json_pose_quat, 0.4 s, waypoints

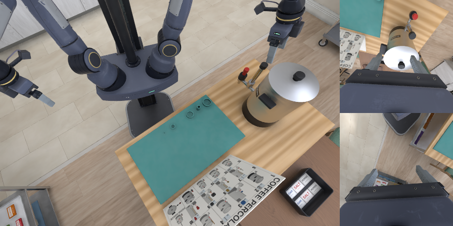R 249 -360 341, 0 0 -100, 64 77 0, 110. L 350 531 399, 22 15 -96, -54 84 1, 80. Base. Camera 680 55 872, -40 8 -91, 27 96 -3
{"right": {"position": [0.249, -0.360, 0.341], "rotation": [0.001, 0.340, 0.940, 0.000], "gripper": 0.110}, "left": {"position": [0.350, 0.531, 0.399], "rotation": [0.129, -0.280, 0.950, 0.041], "gripper": 0.080}, "base": [0.000, 0.000, 0.000]}

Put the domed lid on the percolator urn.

{"right": {"position": [0.250, -0.360, 0.341]}, "left": {"position": [0.338, 0.518, 0.401], "rotation": [0.126, -0.280, 0.951, 0.038]}}
